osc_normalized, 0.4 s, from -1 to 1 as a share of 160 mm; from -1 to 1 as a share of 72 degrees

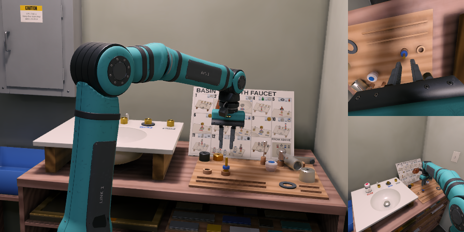R 515 -408 937, 0 1 -100, 13 99 1, 24. Base. Camera -841 -192 1328, 98 -2 -21, -2 -100 3

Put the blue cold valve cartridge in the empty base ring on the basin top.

[-0.005, -0.006, -0.030, 0.000, 0.000, 0.000, 0.56, 0.000, 0.000, 0.000]
